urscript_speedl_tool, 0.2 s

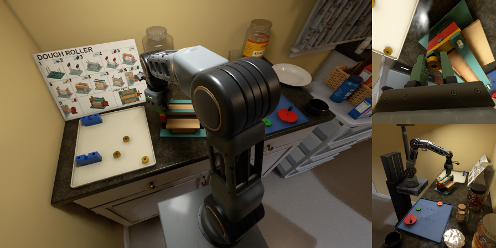R -98 454 455, 0 100 0, 50 0 86, 26. Base. Camera 602, 0 78 63, 100 0 0

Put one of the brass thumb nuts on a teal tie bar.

speedl(in_tool([-0.001, -0.003, 0.001, -0.01, 0.00, 2.05]), a=5)
rq_move(255)
set_base([0.000, 0.000, 0.00])
